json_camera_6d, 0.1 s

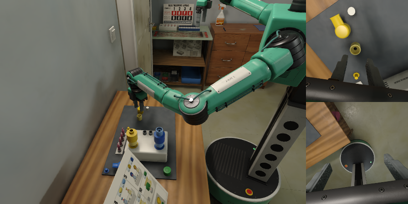R 286 -476 1067, 2 79 62, 48 -55 68, 110. L -82 31 1033, 3 78 62, 71 42 -56, 38. Base. Camera 764, -2 -79 -62
{"right": {"position": [0.286, -0.476, 1.067], "rotation": [-0.877, -0.279, 0.390, 0.479, -0.551, 0.683], "gripper": 0.110}, "left": {"position": [-0.082, 0.031, 1.033], "rotation": [0.704, -0.456, 0.545, 0.710, 0.421, -0.565], "gripper": 0.038}, "base": [0.000, 0.000, 0.000]}

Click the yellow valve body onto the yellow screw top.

{"right": {"position": [0.286, -0.476, 1.066], "rotation": [-0.877, -0.280, 0.389, 0.479, -0.550, 0.684], "gripper": 0.110}, "left": {"position": [-0.085, 0.032, 1.041], "rotation": [0.704, -0.454, 0.547, 0.710, 0.425, -0.561], "gripper": 0.038}, "base": [0.000, 0.000, 0.000]}
